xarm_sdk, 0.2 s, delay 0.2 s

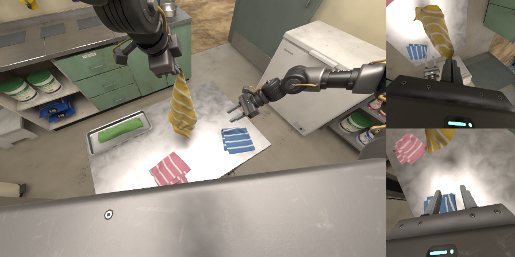R 481 -236 983, -1 67 -74, 100 1 0, 45. L 478 10 1270, 42 -28 -87, 90 0 43, 2. Base. Head -7 60. Camera 116 2 1535, 49 -7 -87, -12 -99 1
right.set_servo_cartesian([480.8, -235.9, 983.4, -179.8, -42.1, 90.2])
right.set_gripper_position(348)
left.set_servo_cartesian([478.3, 9.7, 1269.7, 153.4, 14.4, 83.0])
left.set_gripper_position(14)
base.move(0.0, 0.0, 0.0)
head.move(-7.0, 60.2)

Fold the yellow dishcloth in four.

right.set_servo_cartesian([480.7, -235.9, 983.5, -179.8, -42.0, 90.3])
left.set_servo_cartesian([478.1, 9.8, 1269.7, 153.3, 14.4, 83.0])
left.set_gripper_position(7)
